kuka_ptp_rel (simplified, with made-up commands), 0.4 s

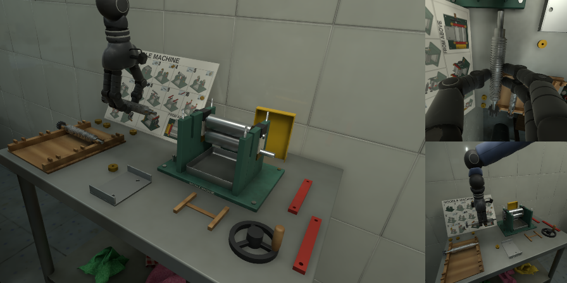R joints 85 36 -109 94 -68 -14 -4, 807 -234 950, 12 -6 -99, -87 48 -14, 20, tips 0 -21 176, 15 21 178, -15 21 178. Torso joints 916. Camera 60 -483 1193, 91 -1 -42, 3 -100 8

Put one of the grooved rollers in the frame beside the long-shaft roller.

PTP_REL {A1 3.88, A2 10.44, A3 -1.93, A4 13.46, A5 -1.45, A6 -9.70, A7 2.53}
GRIP(5.5)
SET_torso({t1 2.4})
